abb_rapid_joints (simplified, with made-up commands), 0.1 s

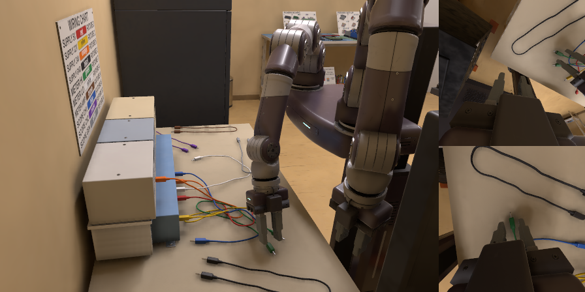R joints -57 60 20 68 36 22 -77, 304 276 840, -6 31 -95, 98 19 0, 30. L joints 61 18 35 104 -1 34 -37, 200 445 956, -10 -18 -98, 41 -90 12, 32. Torso joints 772. Base. Camera 551 933 1415, -15 -89 -43, -99 16 1
T_ROB_R: MoveAbsJ [-56.9,60.4,20.0,68.4,36.1,21.7,-76.7], v10, fine, tool0;
T_ROB_R: g_MoveTo 29.9;
T_ROB_L: MoveAbsJ [61.1,18.5,35.2,103.6,-0.5,34.4,-36.8], v10, fine, tool0;
T_ROB_L: g_MoveTo 31.6;
Set_torso [772.4];
Set_base [0.0,0.0,0.0];

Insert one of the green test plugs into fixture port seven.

T_ROB_R: MoveAbsJ [-56.9,62.3,20.7,66.7,37.5,21.0,-78.2], v100, fine, tool0;
